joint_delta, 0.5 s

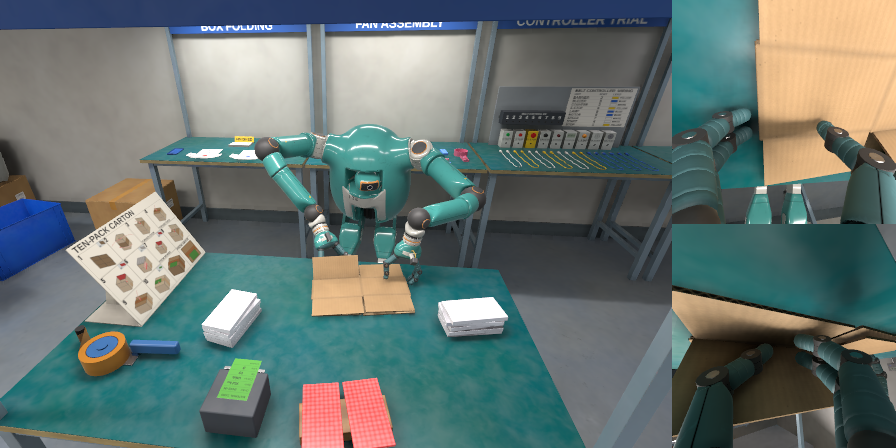R joints 124 49 -126 110 0 -27 28, 566 -17 25, 54 53 -66, -69 72 2, 23, tips 0 -21 145, 12 19 145, -12 20 146. L joints 78 59 -47 90 -100 84 -31, 565 205 25, 5 -20 -98, 26 -94 20, 72, tips 0 46 146, 12 -44 146, -12 -44 146. Torso joints 394. Base. Camera 1591 244 765, -86 -22 -46, -24 97 -1

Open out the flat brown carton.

R493493496491500499498501t500500500i500501502m500499500 L509486495491495502506501t500500500i500500500m500499500
